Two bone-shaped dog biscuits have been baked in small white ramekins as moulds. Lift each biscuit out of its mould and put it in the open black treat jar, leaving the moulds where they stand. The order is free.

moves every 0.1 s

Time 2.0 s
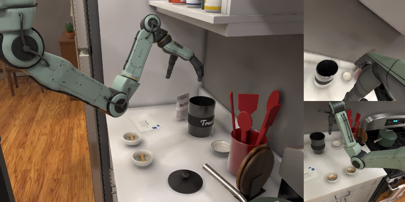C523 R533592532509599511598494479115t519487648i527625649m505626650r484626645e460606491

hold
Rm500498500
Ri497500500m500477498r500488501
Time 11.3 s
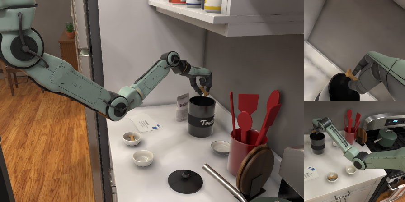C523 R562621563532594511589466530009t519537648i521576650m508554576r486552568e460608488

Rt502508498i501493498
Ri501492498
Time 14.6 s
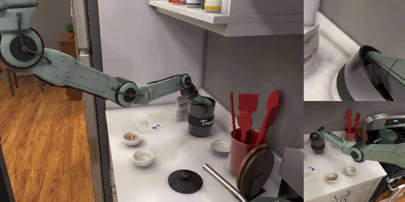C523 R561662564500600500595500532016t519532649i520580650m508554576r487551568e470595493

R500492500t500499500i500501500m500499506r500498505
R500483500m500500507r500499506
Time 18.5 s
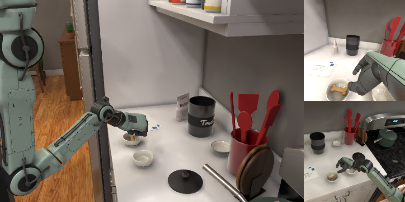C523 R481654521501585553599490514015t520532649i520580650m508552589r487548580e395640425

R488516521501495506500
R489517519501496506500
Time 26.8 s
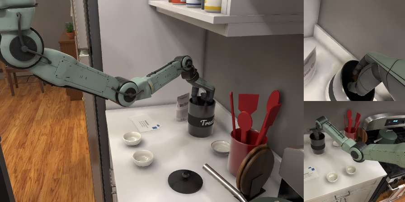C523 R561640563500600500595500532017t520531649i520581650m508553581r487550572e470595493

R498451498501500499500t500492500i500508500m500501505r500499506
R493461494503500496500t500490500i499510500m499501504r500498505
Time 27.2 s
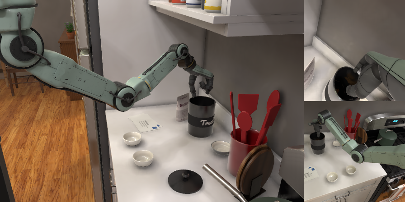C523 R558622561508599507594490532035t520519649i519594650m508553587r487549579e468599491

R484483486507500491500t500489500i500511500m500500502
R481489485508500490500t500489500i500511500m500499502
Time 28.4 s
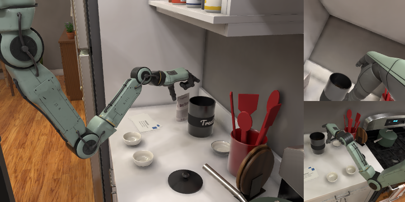C523 R537612544548579539579442520082t519487647i519623649m508552590r487548580e435633463

R500501500500500500500
hold
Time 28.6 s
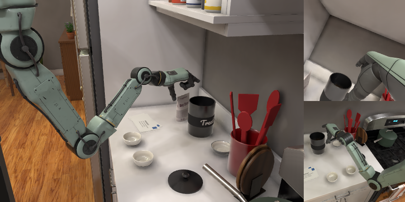C523 R537612544548579539579442520082t519487647i519623649m508552590r487548580e435633463

hold
R500500500
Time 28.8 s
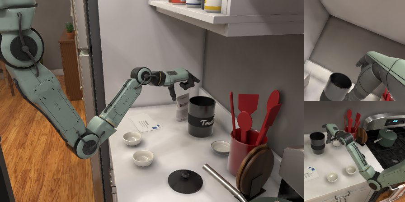C523 R537612544548579539579442520082t519487647i519623649m508552590r487548580e435633463

hold
hold
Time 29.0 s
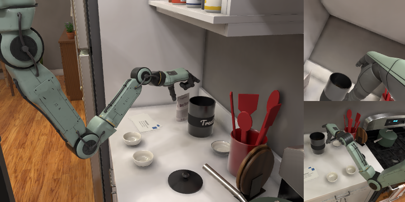C523 R537612544548579539579442520082t519487647i519623649m508552590r487548580e435633463

hold
hold
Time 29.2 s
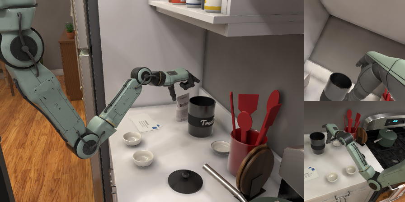C523 R537612544548579539579442520082t519487647i519623649m508552590r487548580e435633463

hold
hold
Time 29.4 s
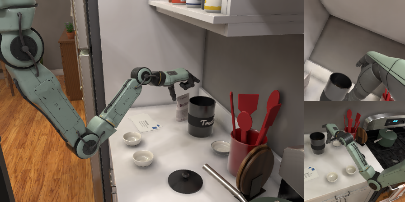C523 R537612544548579539579442520082t519487647i519623649m508552590r487548580e435633463

done
